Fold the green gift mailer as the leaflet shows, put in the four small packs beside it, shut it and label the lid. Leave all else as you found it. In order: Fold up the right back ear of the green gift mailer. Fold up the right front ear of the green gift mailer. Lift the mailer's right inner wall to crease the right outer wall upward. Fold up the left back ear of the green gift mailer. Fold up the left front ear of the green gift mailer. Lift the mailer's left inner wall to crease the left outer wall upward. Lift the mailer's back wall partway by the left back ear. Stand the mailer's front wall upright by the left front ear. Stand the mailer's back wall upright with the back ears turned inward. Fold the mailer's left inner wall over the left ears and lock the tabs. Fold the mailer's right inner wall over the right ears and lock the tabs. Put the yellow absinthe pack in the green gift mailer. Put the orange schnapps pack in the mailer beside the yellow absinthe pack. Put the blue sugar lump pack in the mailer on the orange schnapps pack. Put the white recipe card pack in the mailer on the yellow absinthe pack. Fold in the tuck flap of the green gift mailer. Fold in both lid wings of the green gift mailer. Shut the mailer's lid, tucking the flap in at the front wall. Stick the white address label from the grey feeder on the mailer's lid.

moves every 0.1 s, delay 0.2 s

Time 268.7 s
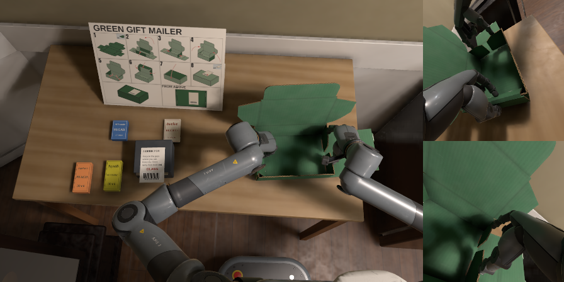C569 R591782352500600501508499600055t517498624i528595625m506544575r487540567e657743267 L531788348481598499409482463009t516471624i525434625m506456572r487459564e447737286

Rt501501499i500499500
Rt501498500i500501500
Rt500497500i500502500
hold
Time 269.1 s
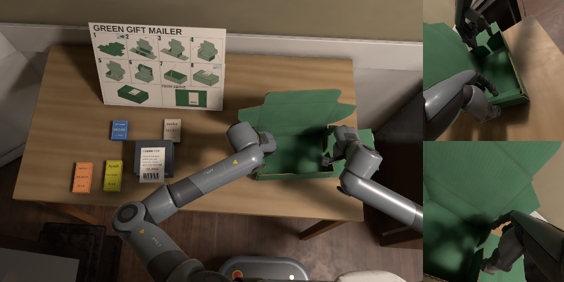C569 R591782352500600501508499600049t517502623i528592625m506544575r487540567e657743267 L531788348481598499409482463009t516471624i525433625m506456573r487459565e447737286

hold
hold
hold
Rt503516501
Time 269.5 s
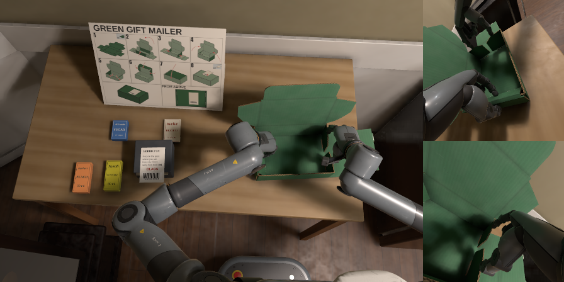C569 R590782352500600501508499600053t517500623i528596624m506544575r487540567e657743267 L531788348481598499409482463009t516471624i525433625m506456573r487459565e447737286

hold
Rt502515501
Rt501504500
Rt500499500i500499500
Ri500501500
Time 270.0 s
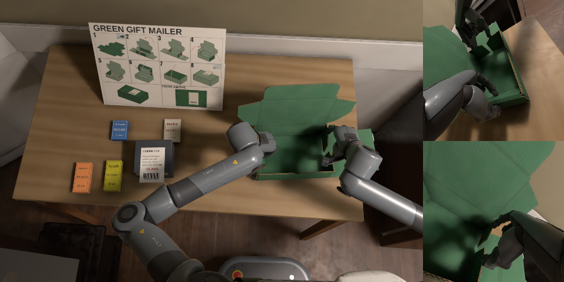C569 R590782352500600502508498600041t519512624i528597624m506544575r487540567e657743267 L531788348481598499409482463009t516471624i525433625m506456573r487459565e447737286

hold
hold
hold
R501508499
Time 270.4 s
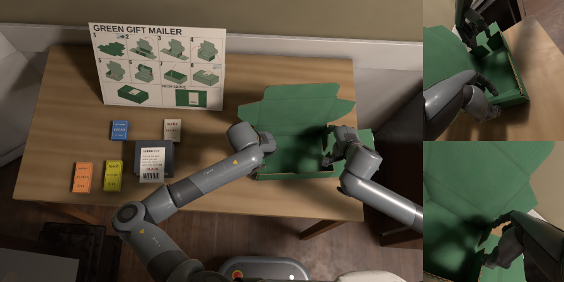C569 R590782352500600502508498600041t519513624i528597624m506544575r487540567e657743267 L531788348481598499409482463009t516471624i525433625m506456573r487459565e447737286

R501509497497500500500
R501509496
R501509496i500499500
R501509497497500499500t500496500
Ri500496501
hold
